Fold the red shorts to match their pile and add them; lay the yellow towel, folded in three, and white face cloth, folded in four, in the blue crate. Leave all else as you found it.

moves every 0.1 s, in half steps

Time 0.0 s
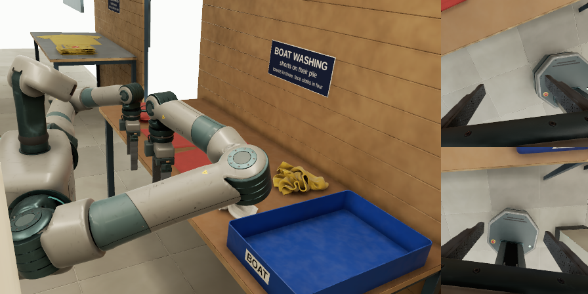C524 R468647495500600500529500404128e518591428 L428669592500600499529499404128e356627626

R500498498 L500498498
R500494498 L500494498
R498486498e500488502 L500484498e500486500
R497472496e500474502 L498470498e500472500
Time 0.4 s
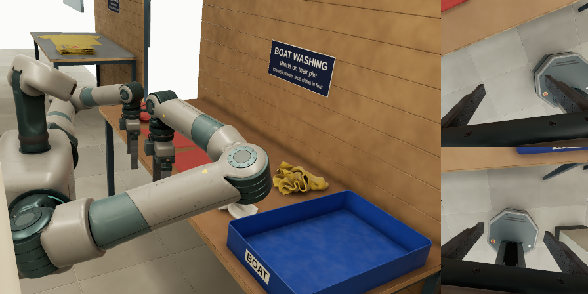C524 R468645495500600500529500404128e518590428 L429668592500600499529499404128e356626627

R497456496e500460502 L497454496e500456500
R497444496e500452500 L497444496e502450502
R499438496e498448500 L499438496e504446501
R500442498e500450500 L500442498e504448501
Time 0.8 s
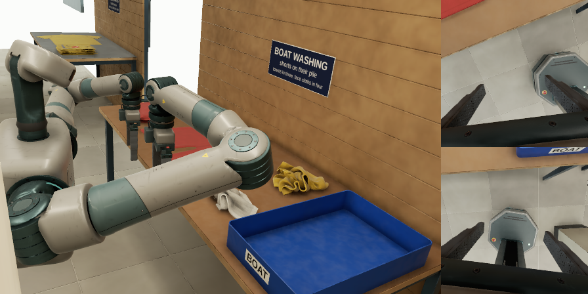C524 R468635495500600500529500404128e518581428 L429658592500600499529499404128e356618627

R500448498e500452502 L500446498e502450500
R498450498e500452502 L498448498e500450500
R497450496e500452502 L497450496e500450500
R497450496e500452502 L497450496e500450500
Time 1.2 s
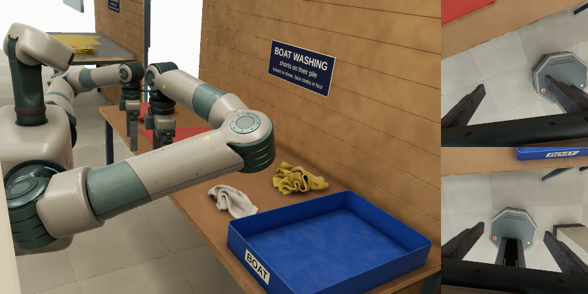C524 R468626495500600500529500404128e518572428 L428649592500600499529499404128e356609627

R499450496e500452502 L499450496e500450500
R499450496e500452502 L500448498e500448500
R500450498e500452502 L498448498e500448500
R498448498e500452502 L498446498e500448500
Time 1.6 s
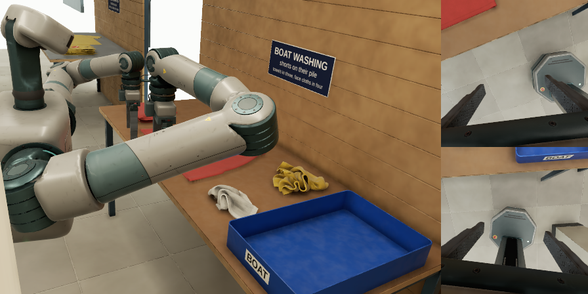C524 R468617495500600500529500404128e518563428 L428640592500600499529499404128e356600627

R498450498e500454502 L497448496e500450500
R497454496e500456502 L499452496e502454500
R499464496e502462502 L499462496e500458500
R499476496e503476504 L500476498e498470500
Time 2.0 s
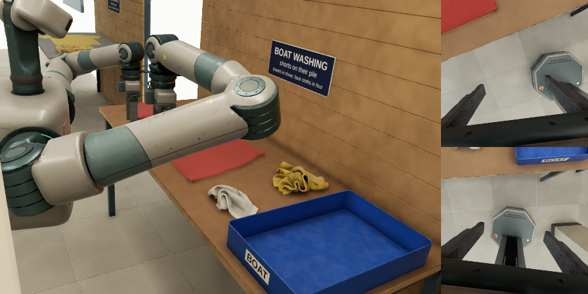C524 R468610495500600500529500404128e518555428 L429632592500600499529499404128e356591627

Re502490502
hold
hold
hold
hold
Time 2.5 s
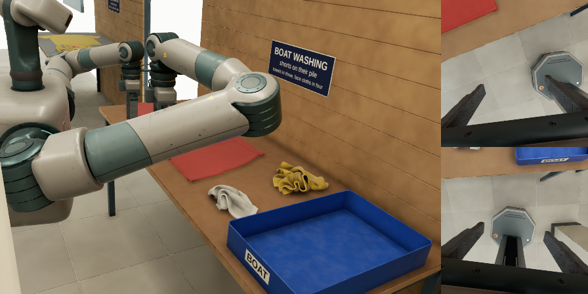C524 R468609495500600500529500404128e518553428 L429632592500600499529499404128e356590626

hold
B501501500
B502505501
B504510501
B506515502
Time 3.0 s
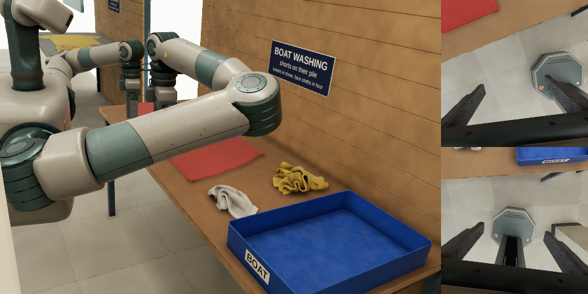C524 R468609497500600500529500404128e518553430 L429631594500600500530500404128e355590629

B508520503
B509524504
B511529504
B513533504
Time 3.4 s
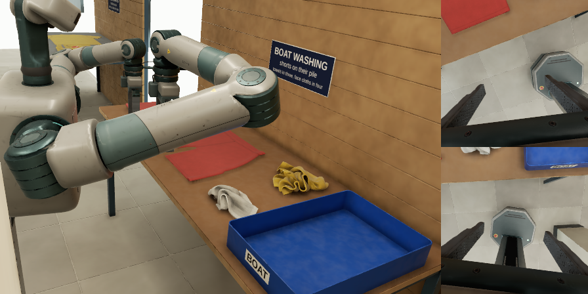C524 R469609509500600500530500405128e520553443 L428632606500600499531499405128e354590639

B515537505
B516541506
B518545506
B519549506
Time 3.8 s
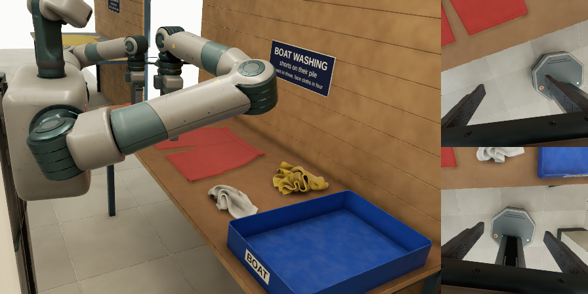C524 R469609530500600500532500405128e521553464 L427632626500600499532499405128e353590658

B520552507
B521555508
B523558508
B524560508
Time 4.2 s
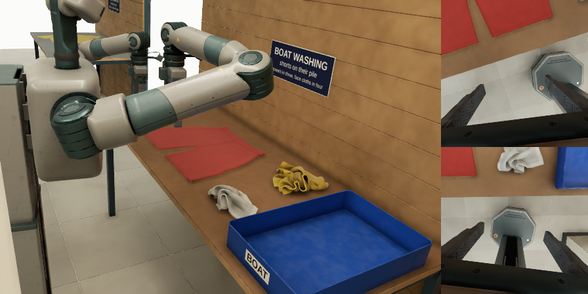C524 R469609557500600500534500406128e523553493 L425632652500600499534499406128e350590683

B524562509
B525564509
B526565509
B526566509
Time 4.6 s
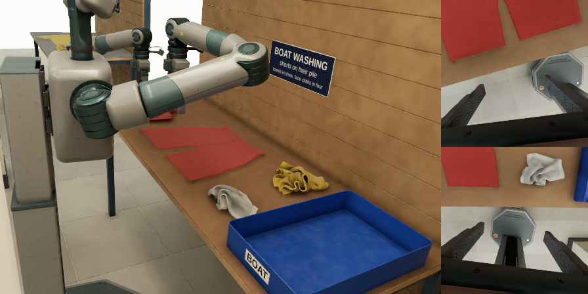C524 R469609590500600500537500407128e524553527 L422632684500600499537499407128e347590712

B526567509
B526568509
B526567510
B526567510
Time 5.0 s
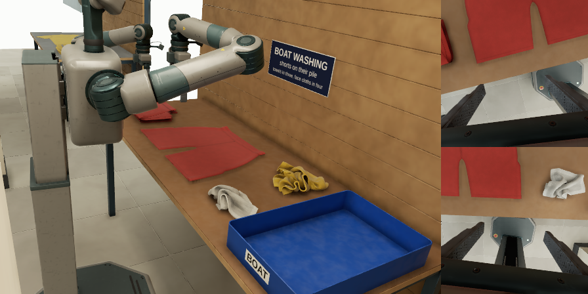C524 R467609624500600500539500408128e525553562 L418632716500600499540499408128e342590742

B526566509
B525565509
B525564509
B524562508
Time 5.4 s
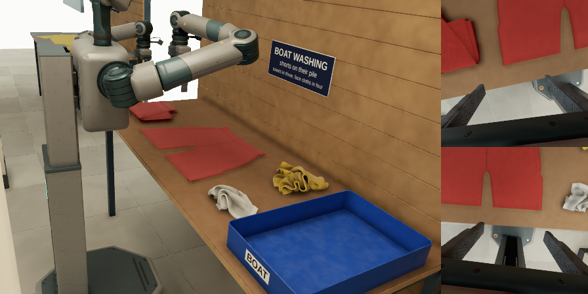C524 R465609657500600500542500409128e524553597 L413632748500600499542499409128e336590772

B523560508
B522557508
B522554508
B521551507
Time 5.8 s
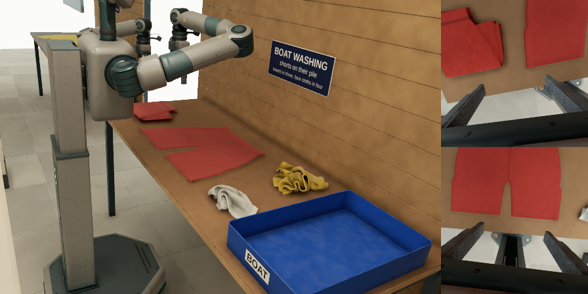C524 R462609686500600500544500410128e523553627 L408632776500600499544499410128e330589798

B519548506
B517545506
B516541506
B515537505
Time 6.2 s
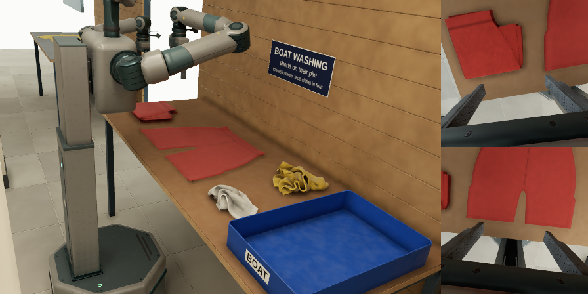C524 R459609709500600500546500411128e521553651 L403632798500600499546499411128e326589818

B513532504
B511528504
B509524504
B507519503
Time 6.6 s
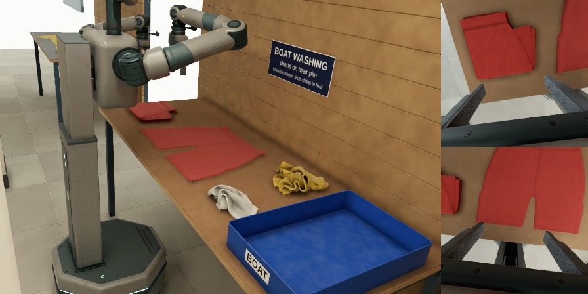C524 R458609723500600500547500412128e520553667 L400632811500600499547499412128e322589831

B506514502
B504509501
hold
hold
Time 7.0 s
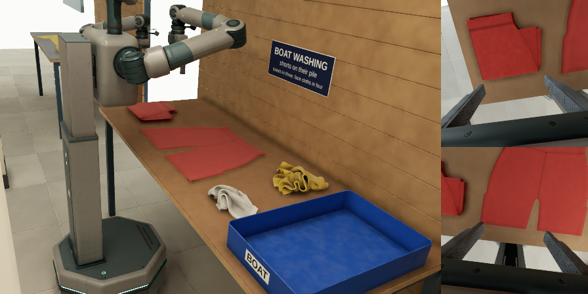C524 R457609729500600499547500412128e519553672 L399632816500600499547499412128e321589836

hold
hold
hold
hold
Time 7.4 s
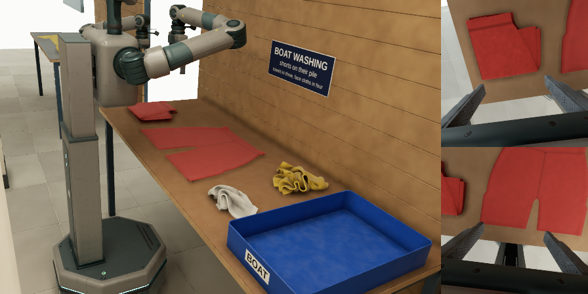C524 R457609728500600500547500412128e519553672 L399631816500600499547499412128e321590835

B494498500
B482492501
B468486502
B462484502
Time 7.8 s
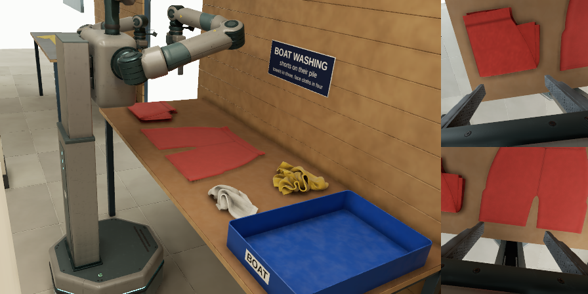C524 R453610723499600499547499412128e514553666 L395632811499600499548499412128e316590829

B466486502
B480491501
hold
hold
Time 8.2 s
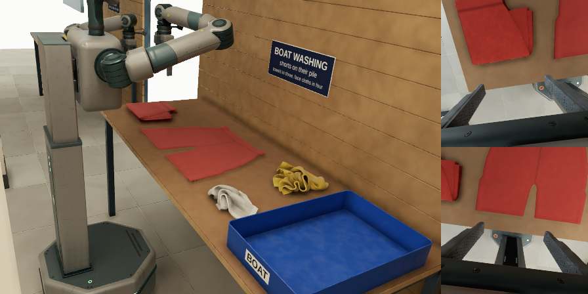C524 R443608712500600500548500412128e508553658 L385631800500600500548500412128e308589820

hold
hold
hold
hold
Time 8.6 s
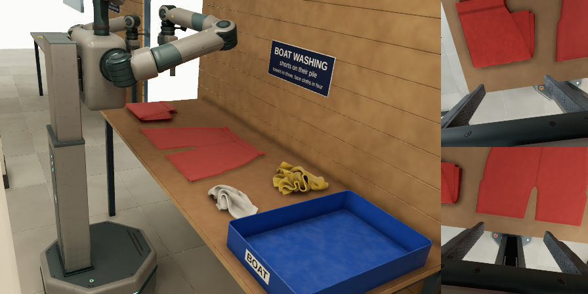C524 R446609715500600500548500412128e508553659 L388632802500600499548499412128e309590821

hold
hold
hold
hold
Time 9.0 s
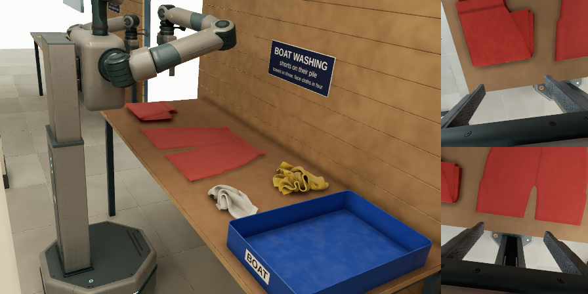C524 R446609715500600500548500412128e508553658 L387632802500600499548499412128e309589821

hold
hold
R516506509502500498496
R537514526502500498489
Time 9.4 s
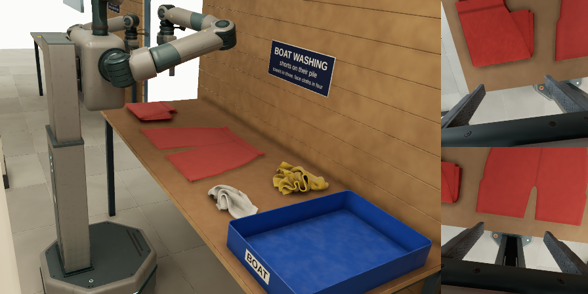C524 R446609715500600500548500412126e508553659 L387631802500600499548499412128e309590821

R561524544503500495500
R577532555505500493493
R584540560504500491500
R584542560506500489494
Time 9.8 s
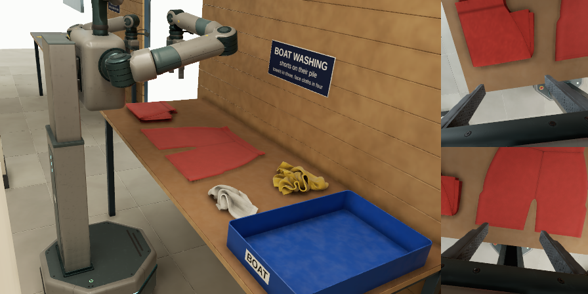C524 R459615724503600502548500412110e510560659 L387632802500600499548499412128e309589821

R580546559506500489500e505530507
R578546559506500489493
R576550559506500491500
R575552558506498491493
